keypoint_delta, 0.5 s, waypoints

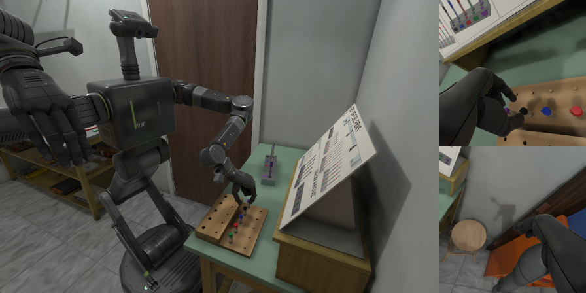R -277 153 339, 0 100 0, 80 0 -61, 96, tips 15 -12 123, 21 106 124, 4 106 125, -13 107 122, -28 104 102. L 84 509 608, 7 100 0, -100 7 -2, 12, tips 15 -28 124, 15 -66 126, 6 -44 75, -10 -40 66, -21 -39 59. Base. Camera 589, -1 42 91, 100 2 0

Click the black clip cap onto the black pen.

R500500499 L500539500496499500505499500t500500500i500500500m500501499r500501499l501501499 B500500500
